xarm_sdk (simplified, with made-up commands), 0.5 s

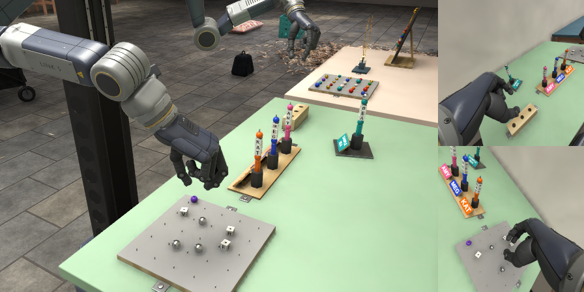R 497 -323 116, -7 4 -100, 87 50 -4, 20, tips 16 31 123, 23 66 124, 6 68 124, -10 40 65, -21 39 58. L 451 301 205, 1 -41 -91, -93 33 -15, 18, tips 15 -23 124, 15 -71 126, 6 -43 74, -10 -40 66, -21 -39 59. Base. Camera 824 -792 487, -45 76 -47, 86 51 0
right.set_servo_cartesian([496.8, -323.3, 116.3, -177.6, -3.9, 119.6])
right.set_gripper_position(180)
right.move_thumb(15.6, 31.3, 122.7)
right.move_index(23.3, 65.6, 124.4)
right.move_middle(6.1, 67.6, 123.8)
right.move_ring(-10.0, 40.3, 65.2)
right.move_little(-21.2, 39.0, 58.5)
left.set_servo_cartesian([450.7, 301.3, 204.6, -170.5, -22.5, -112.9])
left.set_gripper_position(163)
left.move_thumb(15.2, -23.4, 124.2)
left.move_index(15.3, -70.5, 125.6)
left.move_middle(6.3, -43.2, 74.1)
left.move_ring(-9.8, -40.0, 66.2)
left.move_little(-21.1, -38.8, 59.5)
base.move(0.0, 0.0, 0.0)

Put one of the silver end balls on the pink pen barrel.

right.set_servo_cartesian([488.9, -385.7, 47.0, -179.8, -0.1, 130.7])
right.set_gripper_position(195)
right.move_thumb(14.7, 27.5, 124.5)
right.move_index(24.0, 65.9, 125.5)
right.move_middle(6.0, 65.4, 125.2)
right.move_ring(-9.9, 40.2, 66.4)
right.move_little(-21.4, 38.9, 59.8)
left.set_servo_cartesian([450.9, 301.0, 205.0, -170.5, -22.5, -112.9])
left.set_gripper_position(160)
left.move_thumb(15.1, -23.0, 124.1)
left.move_index(14.9, -69.9, 124.8)
left.move_middle(6.3, -43.3, 74.3)
left.move_ring(-9.9, -40.0, 65.9)
left.move_little(-20.8, -38.8, 59.5)
base.move(0.1, 0.0, 0.0)
